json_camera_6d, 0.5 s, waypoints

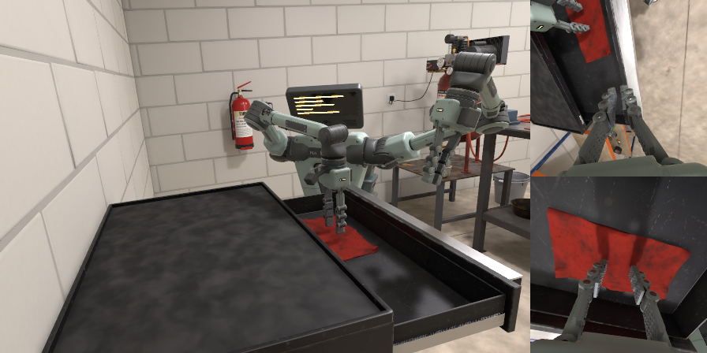R 190 128 950, 7 96 28, -34 -24 91, 44. L 371 -3 767, -27 95 18, 93 20 32, 10. Camera 1291, -7 -96 -28
{"right": {"position": [0.190, 0.128, 0.950], "rotation": [-0.937, 0.159, -0.312, -0.344, -0.244, 0.907], "gripper": 0.044}, "left": {"position": [0.371, -0.003, 0.767], "rotation": [-0.270, -0.249, 0.930, 0.926, 0.199, 0.322], "gripper": 0.010}}

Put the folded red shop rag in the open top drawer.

{"right": {"position": [0.190, 0.148, 0.955], "rotation": [-0.937, 0.158, -0.312, -0.343, -0.241, 0.908], "gripper": 0.034}, "left": {"position": [0.371, -0.002, 0.767], "rotation": [-0.270, -0.249, 0.930, 0.926, 0.199, 0.322], "gripper": 0.010}}
